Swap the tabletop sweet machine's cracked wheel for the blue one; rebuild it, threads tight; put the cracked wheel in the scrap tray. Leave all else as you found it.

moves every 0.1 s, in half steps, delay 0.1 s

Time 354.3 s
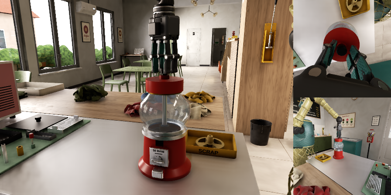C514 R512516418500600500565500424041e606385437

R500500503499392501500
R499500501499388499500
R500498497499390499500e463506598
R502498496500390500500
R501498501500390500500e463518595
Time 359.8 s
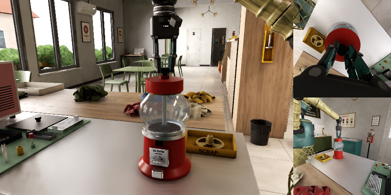C514 R512515419500600500400500501027e571416516

R500502494500612500500e525452454
R500502494500612500500
R497502494501612501500e528452446
R497504494501612501500
R499504496501612501500
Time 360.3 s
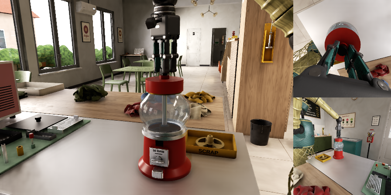C514 R513515419500600500450500587027e578403504

R497504497501612501500e536452425
R496504496503612500500
R496504496503612500500e536460416
R497504497503614500500
R497504497503612500500e538466406
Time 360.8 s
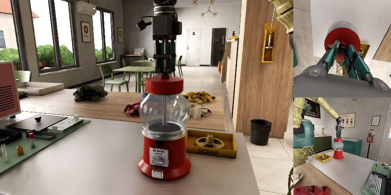C514 R513515419501600499550500587027e588391485

R499504499503612500500
R499504499503610500500e537478402
R499504499503612500500
R500504500503614500500e535490398
R501504499503604500500
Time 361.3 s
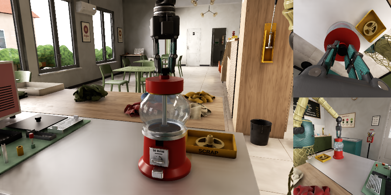C514 R512515419500600499600500501027e598384461

R501504499503578500500
R501500499500472500500e491502525
hold
hold
hold
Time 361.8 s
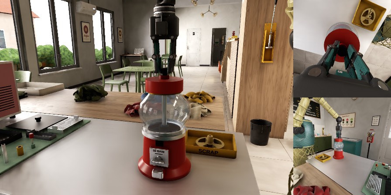C514 R512515419500600500596500473026e601383454

hold
R501500499500498500534
hold
hold
R500498497
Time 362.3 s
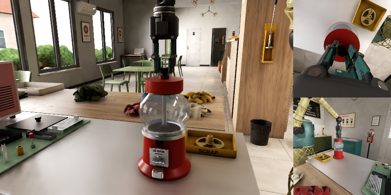C514 R512515419500600499597500474040e600383455

R500488500
R500472500
R503448500500498500500
R506434500500496500500
R520434503500484500500
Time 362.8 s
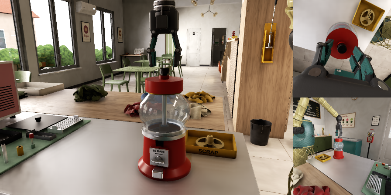C514 R512510419500600499597500475060e603382456

R534446507500472500500e534476545
R542460510500466500500e532478555
R546472511499464499500
R551480510500464497500
R554484507501464499500
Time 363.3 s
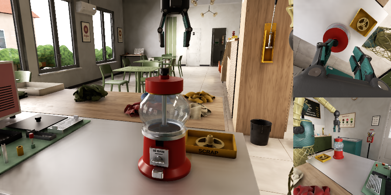C514 R521496421500600499600500500060e613375467

R556488510500464500500
R556490510500464500500
R553494513500466497500e524494552
R551496510500470497500e520496550
R541498508500480500500
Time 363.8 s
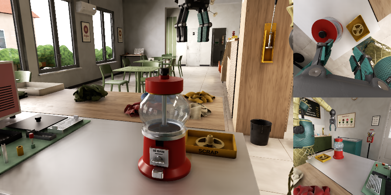C514 R536493424500600499594500533060e622372479

R534498507500488500500
R524498502
R513500502
R504502502
hold
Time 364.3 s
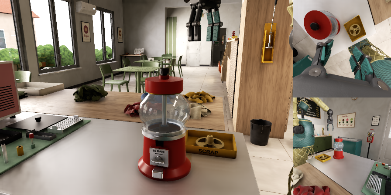C514 R544493426500600499590500543060e627371485

R501500499
hold
hold
hold
hold
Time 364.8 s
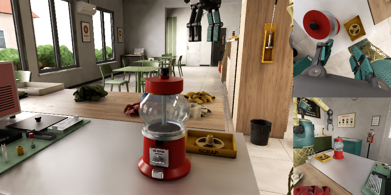C514 R544493426500600499590500543060e627371485

hold
hold
hold
hold
hold
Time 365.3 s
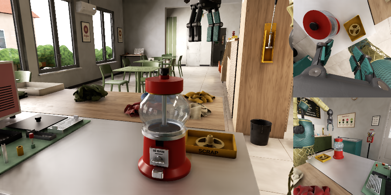C514 R544493426500600499590500543060e627371485

done
